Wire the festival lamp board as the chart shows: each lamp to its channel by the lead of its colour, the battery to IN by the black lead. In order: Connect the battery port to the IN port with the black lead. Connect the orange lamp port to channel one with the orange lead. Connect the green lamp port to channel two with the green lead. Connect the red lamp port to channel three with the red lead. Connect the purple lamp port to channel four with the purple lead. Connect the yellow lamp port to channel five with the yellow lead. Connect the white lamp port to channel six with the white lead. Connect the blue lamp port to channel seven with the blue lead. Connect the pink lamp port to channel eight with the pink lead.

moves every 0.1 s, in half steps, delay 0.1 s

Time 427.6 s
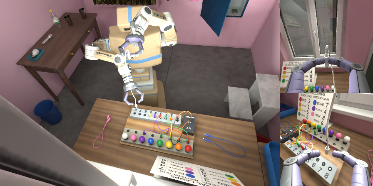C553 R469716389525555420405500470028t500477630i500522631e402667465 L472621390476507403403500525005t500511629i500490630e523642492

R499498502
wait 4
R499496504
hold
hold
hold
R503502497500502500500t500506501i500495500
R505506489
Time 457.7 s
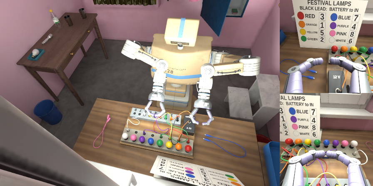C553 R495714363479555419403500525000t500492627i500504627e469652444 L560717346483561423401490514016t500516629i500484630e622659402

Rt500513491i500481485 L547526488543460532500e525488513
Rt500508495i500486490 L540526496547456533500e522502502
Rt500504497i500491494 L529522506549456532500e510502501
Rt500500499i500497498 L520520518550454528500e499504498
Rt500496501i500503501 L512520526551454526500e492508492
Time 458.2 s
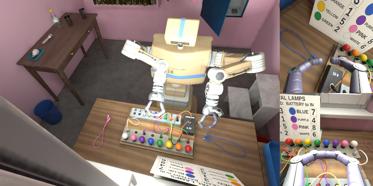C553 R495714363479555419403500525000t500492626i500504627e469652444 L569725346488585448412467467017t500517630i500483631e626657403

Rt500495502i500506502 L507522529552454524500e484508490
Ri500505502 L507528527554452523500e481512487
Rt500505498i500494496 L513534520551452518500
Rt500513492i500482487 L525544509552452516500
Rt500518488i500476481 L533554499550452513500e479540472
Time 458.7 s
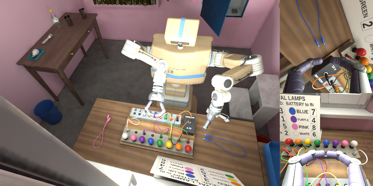C553 R495714363479555419403500525000t500491627i500505627e469652444 L572732352486597481438477425017t500517630i500483631e624660401

Rt500513492i500481486 L538560489543456511500e479544472
Rt500508496i500486491 L533558486531464506500e480546474
Rt500504498i500491495 L525556490522476504500
Rt500500499i500497498 L514544495512488503500
Rt500496502i500503502 L504530501
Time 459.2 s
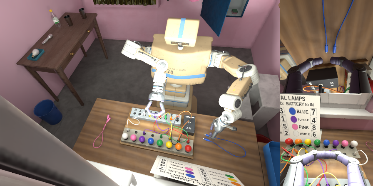C553 R495714363479555419403500525000t500493626i500504627e469652444 L579747349481598507465499406017t500517630i500483631e621671394

Rt500495502i500505502 L499516502
hold
Rt500504497i500494496
Rt500513492i500482487
Rt500517488i500476481
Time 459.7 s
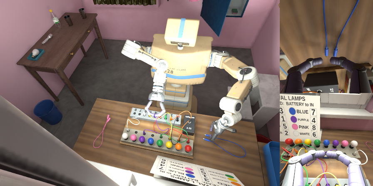C553 R495714363479555419403500525000t500491627i500505627e469652444 L580751349480598507466500406017t500517630i500483631e621674393

Rt500513492i500482486
Rt500508496i500486491
Rt500504498i500491495
Rt500500499i500497498
Rt500496502i500503502 L499504504
Rt500495502i500505502 L497520503501504498500
Ri500505502 L497534505501506498500
Rt500505498i500494496 L498540508500506500500
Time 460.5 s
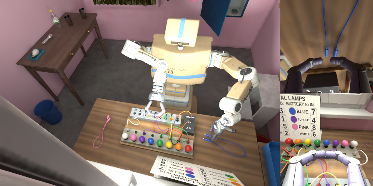C553 R495714363479555419403500525002t500489628i500507628e469652444 L579754349481598508465500406017t500517630i500483631e621676392

Rt500513492i500482487 L501536511500504500500
Rt500517488i500476481 L504524516
Rt500513491i500481486 L504512518
Rt500508495i500486490 L504506518
Rt500504498i500491495 L504508516
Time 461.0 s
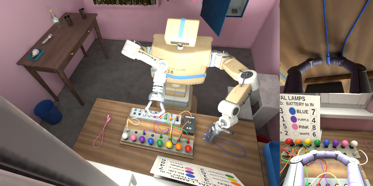C553 R495714363479555419403500525000t500493626i500504626e469652444 L580760351481598508462500407017t500517630i500483631e624679391

Rt500500499i500497498 L505510514
Rt500496502i500503502 L502512509
Rt500495502i500506502 L500510506t500501501
Lt500502501
Rt500505497i500494496 Lt500503502
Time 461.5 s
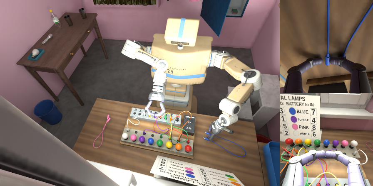C553 R495714364479555419403500525000t500489628i500506628e469652444 L581761353481598507463499407015t500515629i500483631e627679392

Rt500513492i500481487
Rt500518488i500476481 Lt500504503
Rt500512492i500482486
Rt500508496i500487491 L500508506t500504503
Rt500504498i500492495 L503510511505502497500t500504503
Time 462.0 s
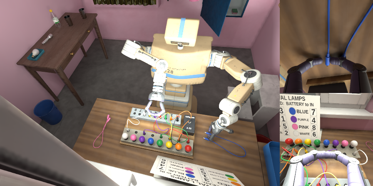C553 R495714363479555419403500525000t500493626i500504626e469652444 L581761353480598506463499407016t500516629i500483631e627679392

Rt500499500i500497499 L503510511507502498500
Rt500496502i500503502 L502510509
Rt500495503i500505503
Rt500497502
Rt500505497i500494496
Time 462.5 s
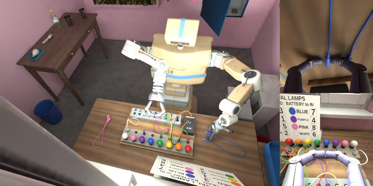C553 R495715363479555419403500525000t500489628i500506628e469652444 L581762354481598508462501408018t500518630i500483630e627679392

Rt500513491i500482486 Lt500496501i500504500
Rt500517488i500476480
Rt500512492i500482486 Li500504501
Rt500508495i500486490 Lt500497501i500504501
Rt500504498i500491495 Li500501501
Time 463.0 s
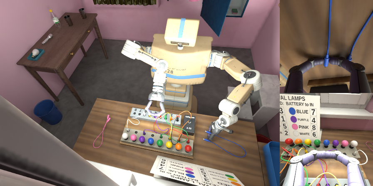C553 R495714363479555419403500525000t500493626i500504626e469652444 L581762354481598509462501408011t500514629i500487630e627679392

Rt500500499i500497498 Lt500496498i500508496
Rt500496502i500503502 Lt500490493i500518488
Rt500495503i500505503 Lt500485489i500526480
Rt500496502 Li500524482
Rt500505498i500494496 Lt500485491i500526482
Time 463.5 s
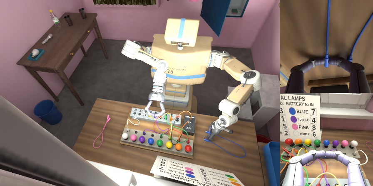C553 R495714363479555419403500525002t500489628i500507629e469652444 L581763355481598509462502408005t500511627i500490629e627679392

Rt500513491i500482486
Rt500518488i500476480 Lt500485491
Rt500513491i500481485 Li500526481
Rt500508495i500486490 L499498502
Rt500504497i500491494 L499492502
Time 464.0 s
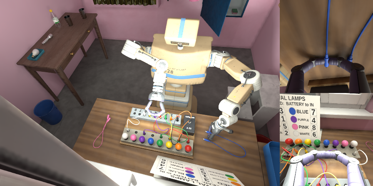C553 R495714363479555419403500525000t500493626i500504626e469652444 L581762355481598509462502408005t500511628i500490629e627679392

Rt500500499i500497498 L499476504
Rt500496502i500503502 L499450504t500487492i500522484
Rt500495503i500506503 L499420502498502499500t500490495i500517489
Rt500496502 L499394498494506498500t500494497i500512492
Rt500505497i500494496 L500378492487516494500t500493497i500513492
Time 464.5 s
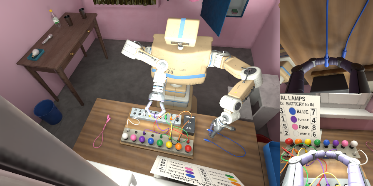C553 R495714363479555419403500525002t500489628i500507628e469652444 L581751354482598509461501408005t500512628i500490630e626675393

Rt500513491i500481486 L501370482478526488500t500491495i500516489
R503494505t500518488i500476480 L499372473467536483500t500489493i500519487
R513484506t500512492i500482486e520486510 L497372464460544479500t500487491i500521484
R528468510t500508496i500486491e537474518 L498372462453548475500t500485490i500523482
R543450511t500504498i500491495e544474522 L496372462449548474500t500484489i500525479
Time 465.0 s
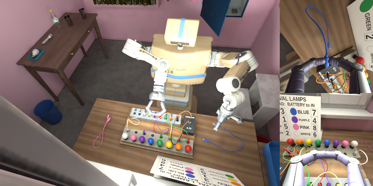C553 R498712364479555419403500525000t500493626i500504626e473649446 L582715345495598482432483429005t500512628i500490630e612652407

R548448513t500501500i500497498 L491376464447546473500
R541456511t500496502i500503502 L487374463446544471500t500483489i500527479
R523474508t500495502i500505502 L480376466446542471500
R509488505i500505502 L473374468445540473500e495476534
R501494502t500504498i500494496 L466374472445540475500e504482524
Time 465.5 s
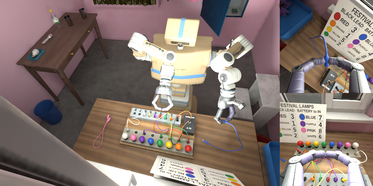C553 R506703366479555419403500525003t500488628i500508628e479645450 L578683335501580440407479471004t500511628i500490630e608642420

Rt500513492i500482487 L463378476448536476500e506490518
Rt500517488i500476481 L458378478448536476500e503492511
Rt500513491i500482486 L451380483450534478500e503496505
Rt500508495i500486490 L444380485451534481500e502500501
Rt500504498i500491495 L439384490453534481500e496502499
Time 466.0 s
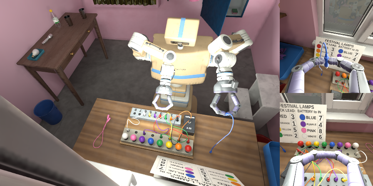C553 R506703366479555419403500525000t500493626i500504626e479645450 L568655329492551414400493505004t500511628i500490630e609639424

Rt500500499i500497498 L433390496457534482500e490504497
Rt500496502i500503502 L423394502460534485500
Rt500495503i500505503 L415400508466536489500
Rt500496502 L407406516469538492500
Rt500505497i500494496 L400422525476538496500
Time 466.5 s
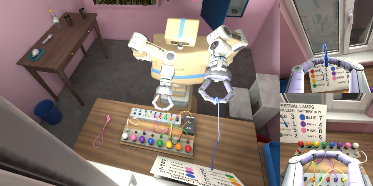C553 R506703366479555419403500525003t500488629i500508629e479645450 L546625329467521408408514536004t500511628i500490630e603639426

Rt500513491i500482486 L394440532483538502500
Rt500518488i500476480 L386460540490538508500
Rt500513492i500482486 L382482547494536513500
Rt500508495i500486490 L388502549501532519500
Rt500504498i500491495 L396516547504528522500
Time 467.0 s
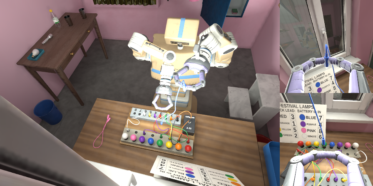C553 R506703366479555419403500525000t500493626i500504626e479645450 L517617339440511421422511561004t500511628i500490630e593643425

Rt500500499i500497498 L417522538507522520500
Rt500496502i500503502 L443518528506516516500
Rt500495503i500505503 L471510517504510509500t500485491i500526479
Rt500496502 L489502510t500488493i500522484
Rt500504498i500494496 L499500504t500491496i500517489
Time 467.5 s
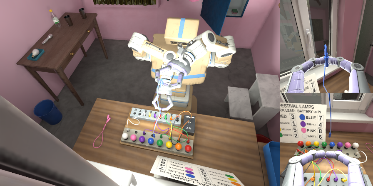C553 R506703366479555419403500525002t500489628i500507629e479645450 L503621345430507429429500570004t500511629i500490630e592644422

Rt500513491i500482486 Lt500493497i500514491
Rt500518488i500476480
Rt500513492i500482486
Rt500508495i500486490
Rt500504497i500491494 L503498503
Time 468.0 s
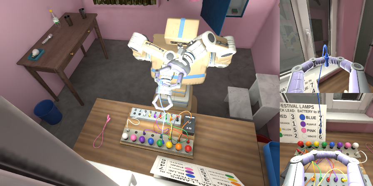C553 R506703366479555419403500525000t500493626i500504627e479645450 L503621345430507429429500571005t500512630i500490630e593644422

Rt500500499i500497498
Rt500496502i500503502 L503498503
Rt500495503i500506503
Rt500496502
Rt500505498i500494496
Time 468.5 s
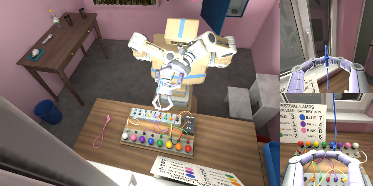C553 R506703366479555419403500525002t500489628i500507628e479645450 L503621345430507429429500571005t500512630i500490630e593644422

Rt500513491i500481486
Rt500518488i500476480
Rt500512491i500482486
Rt500508496i500487491
Rt500504498i500492495
